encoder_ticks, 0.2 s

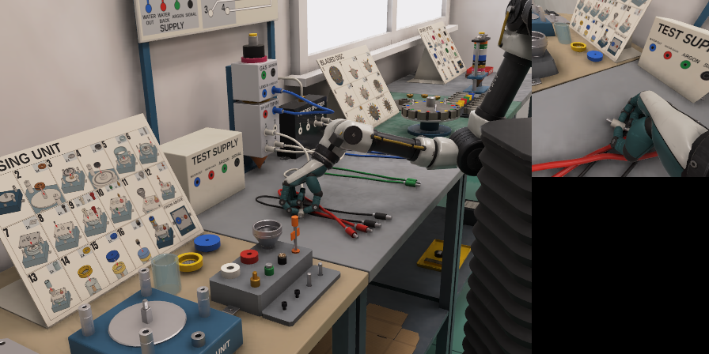R joints 14 8 95 23 -66 15, 536 -211 1, 5 40 -91, 99 -13 0, 3, tips 19 32 107, 19 56 109, 7 44 70, -10 40 62, -21 40 56. Torso joints 335. Base. Camera 698 1011 548, -6 -94 -34, -100 8 -4
2208,2141,3134,2311,1293,2222,3,19,32,107,19,56,109,7,44,70,-10,40,62,-21,40,56,335,0,0,2048

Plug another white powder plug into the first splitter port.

2208,2142,3133,2313,1295,2223,0,21,57,91,24,33,91,7,44,67,-10,40,59,-21,41,54,334,0,0,2048
